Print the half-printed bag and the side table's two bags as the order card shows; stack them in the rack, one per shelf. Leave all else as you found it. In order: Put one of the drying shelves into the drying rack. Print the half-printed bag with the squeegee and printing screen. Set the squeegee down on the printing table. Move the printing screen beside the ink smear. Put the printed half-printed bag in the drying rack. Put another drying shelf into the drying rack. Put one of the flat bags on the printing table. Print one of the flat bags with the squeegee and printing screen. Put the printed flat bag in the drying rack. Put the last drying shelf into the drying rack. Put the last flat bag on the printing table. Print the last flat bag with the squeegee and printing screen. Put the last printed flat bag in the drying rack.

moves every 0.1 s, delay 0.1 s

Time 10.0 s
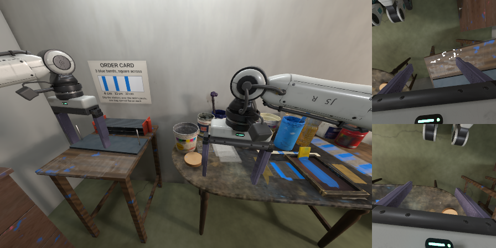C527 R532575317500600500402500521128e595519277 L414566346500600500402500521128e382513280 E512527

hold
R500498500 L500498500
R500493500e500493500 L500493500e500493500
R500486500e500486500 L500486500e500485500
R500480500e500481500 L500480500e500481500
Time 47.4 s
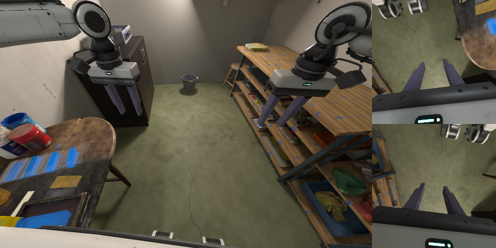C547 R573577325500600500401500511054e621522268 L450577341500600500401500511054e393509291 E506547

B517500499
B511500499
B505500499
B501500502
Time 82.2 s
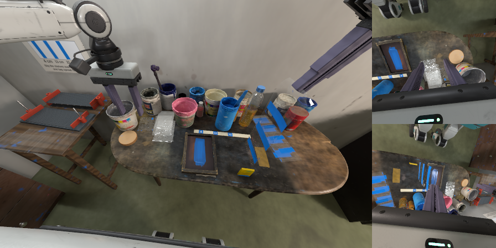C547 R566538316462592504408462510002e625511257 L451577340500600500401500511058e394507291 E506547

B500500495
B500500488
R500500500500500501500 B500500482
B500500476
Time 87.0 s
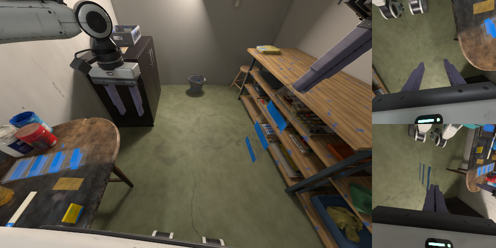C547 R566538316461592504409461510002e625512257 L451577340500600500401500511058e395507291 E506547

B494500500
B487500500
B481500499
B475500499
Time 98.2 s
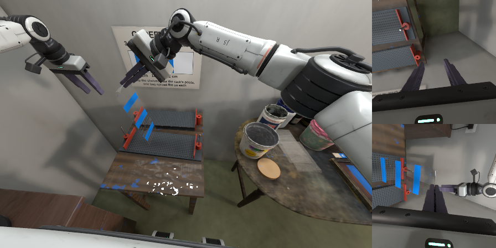C547 R442556355420559510442419508002e552527299 L394582383504596529401500513058e386520288 E506547

R473514504
R489515502
R511517500
R529518497e540506506
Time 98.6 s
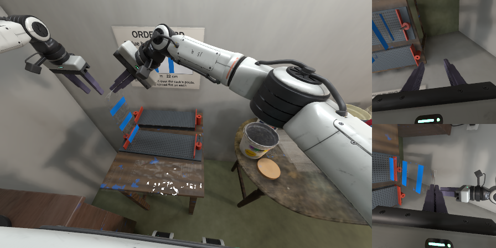C547 R436563356420558511442419508002e547531298 L394582383504596529401500514058e386520288 E506547

R542519495
R545522493
R537529494499500497500
R526537496498500494500
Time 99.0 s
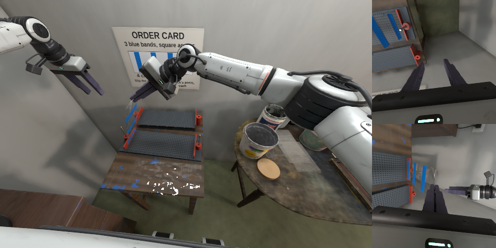C547 R452572354420558512442419508002e563535299 L393582383504596529401500514058e386520288 E506547

R514543497498499491500
R508548498498499489500
R507549499499500487500
R513548498499501485500
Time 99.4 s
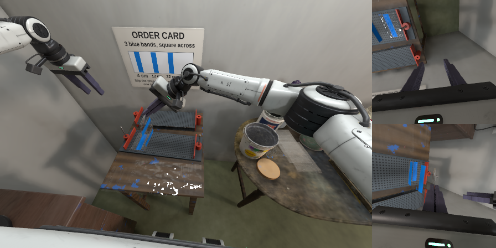C547 R459592352429570509431428510002e566539299 L394582383504596529401500513058e386520288 E506547

R527541496498501484500
R542533495498500484500
R548533494498500483500e511489500
R547536493497500482500e504492500 L500500500e501498499
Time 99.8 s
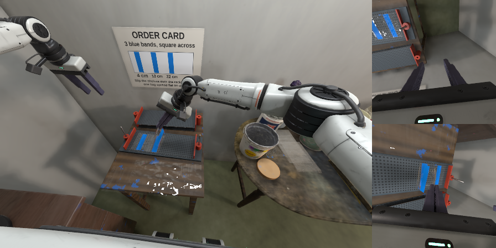C547 R472609350447585508416447512002e565539299 L393582383504596529401500513058e386520288 E506547

R545538493497500481500
R543538494498500481500
R539538495498500481500
R534537495497500481500
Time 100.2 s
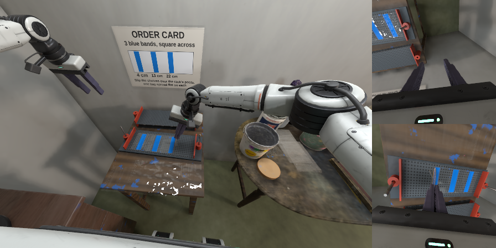C547 R492625347473596504405473513002e566537299 L393582383504596529401500513058e386519288 E506547

R525533496497500481500
R516527497498500483500
R509518499499500489500
R504512499
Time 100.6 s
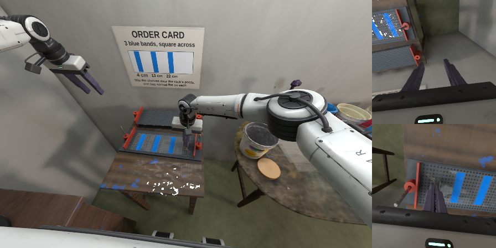C547 R502640345500600500401500514002e554543299 L394582383504596529401500513058e386519288 E506547

R502507500
R500504500
hold
hold
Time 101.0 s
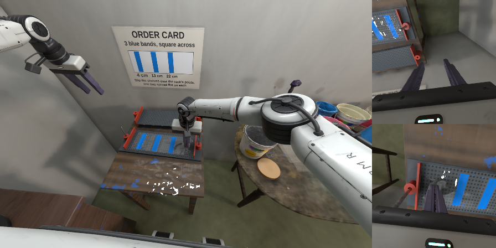C547 R503641346500600500401500514002e553544299 L393582383504596529401500513058e386519288 E506547

hold
R505503499500499500524 L504505503501500500500
R510503498 L508510505502500500500
R508503498500500500500 L510513506503500500500
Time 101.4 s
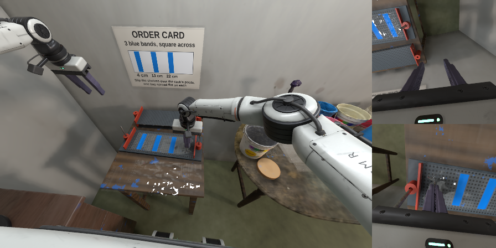C547 R504641345500600500401500513002e554544299 L395583384504595530401500513058e386519289 E506547

R503503499 L510513507503500500500
L511515508503499499500
R500501499 L514518509503499499500
R500490499 L515519509504499500500
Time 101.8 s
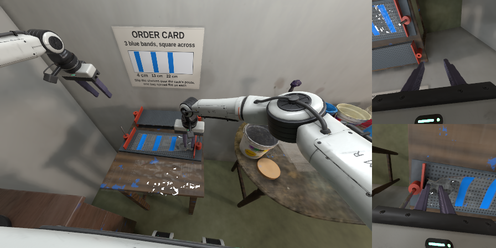C547 R505641345500600500401500514025e556543299 L400590387504594534401500513058e386522289 E506547

R500476500 L515519509504500500500
R499461501 L515518509504500499500
R500453500 L515519509504499499500
R500450501 L515519509504499499500
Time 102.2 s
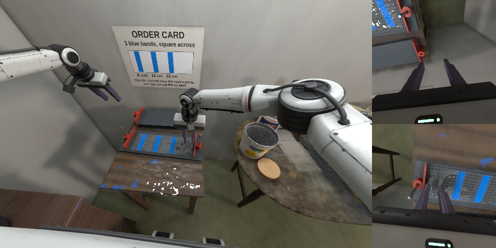C547 R505629345500600501401500514026e559537299 L406598391505592540401500512058e387525291 E506547

R501452504501500500507e505470498 L514519509504499500500e506504506
R506464519506500499500 L514519509504499500500
R512479536512499499515 L515518509504500499500
R515496546515498498500 L514518508504500499500
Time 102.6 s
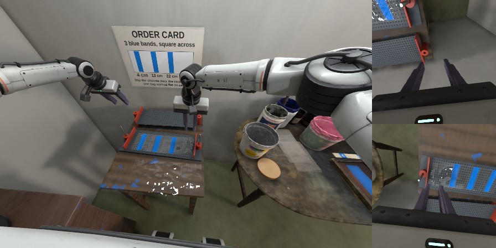C547 R507610351501600507401500513027e562524299 L413606395505589545401500510058e390527294 E506547

R516509550517498498511 L514517508504499500500
R516515551517499498500 L513517508503499500500
R517515551517499498507 L512516508503499500500
R515514549518498499500 L510513507503500500500
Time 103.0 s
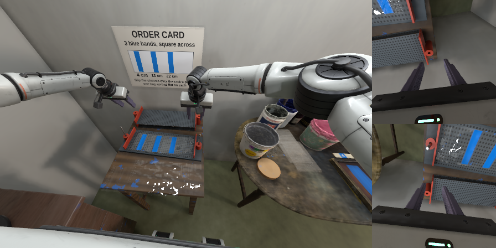C547 R516614376504594534401500511055e561528299 L420615399504586550400500509058e394532297 E506547

R513513544517498499500 L507510504502500500500
R510510534513499499500 L506507503502500499500
R507507524509499499500 L505506503
R503504512 L503504502501500500500
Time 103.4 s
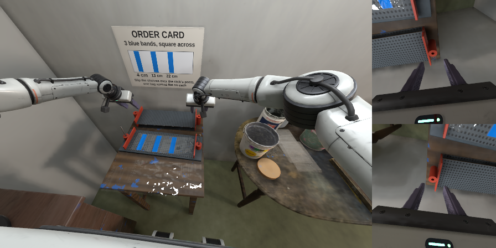C547 R521619391505585552400500509055e560534299 L423619400505585552400500509058e396534299 E506547

R501501503502500500503
R500500500
R500500500500500500500
hold
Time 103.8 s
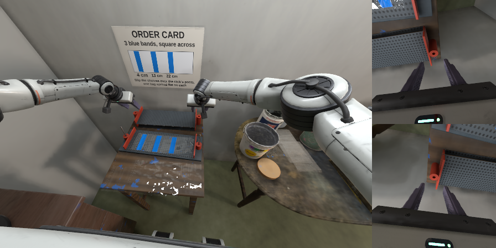C547 R521619392505585553400500509058e559535300 L423619400505585553400500509058e396534299 E506547

hold
hold
R500512500 L500512500e504503503
R500524500 L500524500
